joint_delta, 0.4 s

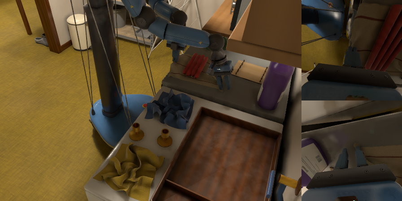R joints -10 25 59 -4 -63 -78, 657 -130 872, 37 0 -93, -93 1 -37, 26. L joints -41 3 94 0 -98 -48, 365 -32 882, 0 0 -100, 100 3 0, 2. Torso joints 796. Base. Camera 757 -1108 1610, -33 66 -67, 89 45 0

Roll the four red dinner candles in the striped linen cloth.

R502511508505465495500 L500500500500500500501 B500500500
